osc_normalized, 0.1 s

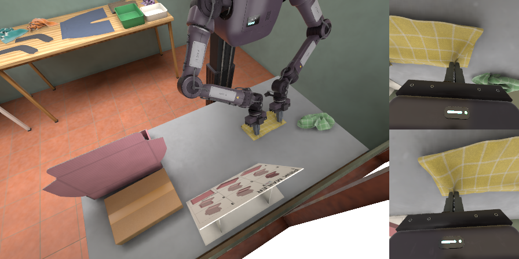R 390 -67 25, 44 0 -90, 0 100 0, 2. L 382 107 25, 44 -1 -90, 0 100 -1, 2. Base. Camera 734 -606 885, -52 23 -83, 46 88 -4

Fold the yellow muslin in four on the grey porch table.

[-0.002, -0.018, 0.002, 0.000, 0.000, 0.000, 0.46, 0.000, 0.016, 0.002, 0.003, 0.003, -0.005, 0.45, 0.000, 0.000, 0.000]
